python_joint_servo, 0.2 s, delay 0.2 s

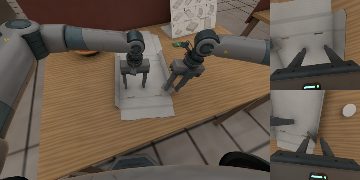R joints 79 58 -85 127 -93 79 69, 473 -229 43, -1 22 -98, -1 -98 -22, 48. L joints 88 11 -99 100 86 -81 90, 530 -46 15, 0 0 -100, 1 100 0, 83. Torso joints 631. Base. Head -6 54. Camera 125 -8 546, 58 -6 -81, -10 -100 0
right.servo_j([1.376, 1.013, -1.480, 2.217, -1.614, 1.372, 1.202])
right.gripper.move(0.048)
left.servo_j([1.535, 0.186, -1.722, 1.753, 1.503, -1.422, 1.569])
left.gripper.move(0.083)
torso.move(0.631)
base.move(0.000, 0.000, 0.000)
head.move(-0.098, 0.951)

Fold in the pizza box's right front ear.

right.servo_j([1.376, 1.006, -1.477, 2.187, -1.612, 1.374, 1.180])
left.servo_j([1.521, 0.184, -1.733, 1.746, 1.491, -1.413, 1.566])
left.gripper.move(0.084)
torso.move(0.630)
